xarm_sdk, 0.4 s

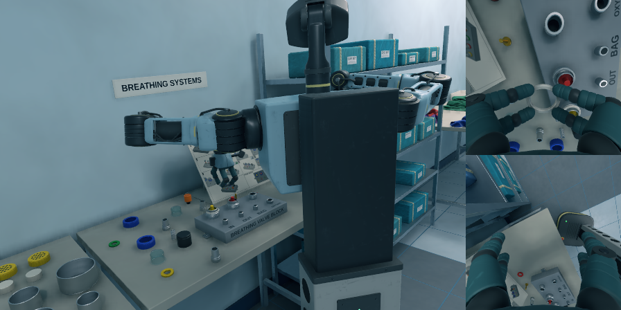R 434 -242 236, 0 0 -100, -99 -13 0, 112, tips 19 -66 131, 19 66 131, -19 66 131, -19 -66 131. L 381 236 108, 0 0 -100, -95 -30 0, 21, tips 19 19 108, 19 -19 108, -19 -19 109, -19 20 109. Base. Camera -756 325 525, 96 -11 -25, -13 -99 -9
right.set_servo_cartesian([433.6, -241.9, 235.7, 180.0, 0.0, -82.6])
right.set_gripper_position(850)
right.move_thumb(18.6, -65.9, 131.1)
right.move_index(18.6, 65.7, 131.2)
right.move_middle(-18.6, 65.7, 131.2)
right.move_ring(-18.6, -65.7, 131.2)
left.set_servo_cartesian([380.7, 236.3, 107.6, 179.9, 0.1, -72.3])
left.set_gripper_position(163)
left.move_thumb(18.6, 18.7, 108.4)
left.move_index(18.6, -19.0, 108.4)
left.move_middle(-18.6, -19.3, 108.5)
left.move_ring(-18.6, 19.5, 108.6)
base.move(0.0, 0.0, 0.0)

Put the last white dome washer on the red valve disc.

right.set_servo_cartesian([434.5, -240.4, 235.7, 179.9, -0.1, -82.6])
left.set_servo_cartesian([381.6, 237.6, 107.0, 179.7, 0.0, -72.3])
left.set_gripper_position(47)
left.move_thumb(18.6, 13.7, 106.4)
left.move_index(18.6, -10.8, 104.3)
left.move_middle(-18.6, -12.0, 104.5)
left.move_ring(-18.6, 12.5, 104.5)
base.move(-24.1, -16.2, 0.4)
